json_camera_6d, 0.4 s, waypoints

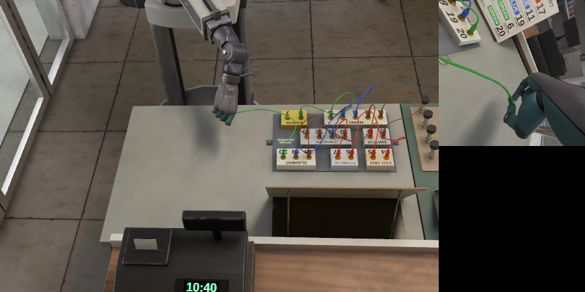R 13 -92 1861, -29 56 77, 5 82 -57, 0, tips 18 39 103, 19 61 104, 7 33 70, -8 29 64, -17 31 57. Base. Camera 1484, -9 -64 -76
{"arm": {"position": [0.013, -0.092, 1.861], "rotation": [0.954, 0.126, 0.271, 0.054, 0.819, -0.571], "gripper": 0.000, "thumb": [0.018, 0.039, 0.103], "index": [0.019, 0.061, 0.104], "middle": [0.007, 0.033, 0.070], "ring": [-0.008, 0.029, 0.064], "little": [-0.017, 0.031, 0.057]}, "base": [0.000, 0.000, 0.000]}

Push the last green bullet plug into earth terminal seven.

{"arm": {"position": [0.068, -0.115, 1.849], "rotation": [0.973, -0.163, 0.161, 0.224, 0.832, -0.508], "gripper": 0.000, "thumb": [0.019, 0.050, 0.096], "index": [0.021, 0.051, 0.098], "middle": [0.007, 0.032, 0.071], "ring": [-0.008, 0.029, 0.064], "little": [-0.016, 0.031, 0.057]}, "base": [0.000, 0.000, 0.000]}
